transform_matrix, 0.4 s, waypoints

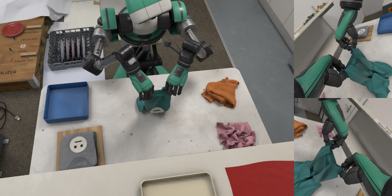R 656 -84 241, 2 0 -100, 82 57 2, 0, tips 16 44 122, 21 59 126, 4 60 126, -12 52 122, -28 55 109. L 652 36 243, 1 -1 -100, -74 67 -1, 0, tips 17 -45 121, 22 -61 125, 4 -59 124, -13 -55 122, -28 -56 109. Base. Camera 1204 -193 1093, -52 11 -85, 18 98 2
right matrix: -0.570 0.822 0.020 0.656 0.822 0.570 0.004 -0.084 -0.008 0.019 -1.000 0.241; gripper: 0.000; thumb: 0.016 0.044 0.122; index: 0.021 0.059 0.126; middle: 0.004 0.060 0.126; ring: -0.012 0.052 0.122; little: -0.028 0.055 0.109
left matrix: -0.673 -0.739 0.009 0.652 -0.740 0.673 -0.007 0.036 -0.001 -0.011 -1.000 0.243; gripper: 0.000; thumb: 0.017 -0.045 0.121; index: 0.022 -0.061 0.125; middle: 0.004 -0.059 0.124; ring: -0.013 -0.055 0.122; little: -0.028 -0.056 0.109
base: 0.000 0.000 0.000

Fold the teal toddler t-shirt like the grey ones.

right matrix: -0.570 0.821 0.018 0.656 0.821 0.570 0.003 -0.084 -0.008 0.017 -1.000 0.238; thumb: 0.019 0.069 0.109; index: 0.020 0.040 0.118; middle: 0.004 0.051 0.122; ring: -0.012 0.053 0.122
left matrix: -0.672 -0.741 0.007 0.653 -0.741 0.672 -0.006 0.036 -0.001 -0.009 -1.000 0.241; thumb: 0.019 -0.066 0.110; index: 0.020 -0.043 0.118; middle: 0.004 -0.053 0.121; little: -0.028 -0.057 0.110
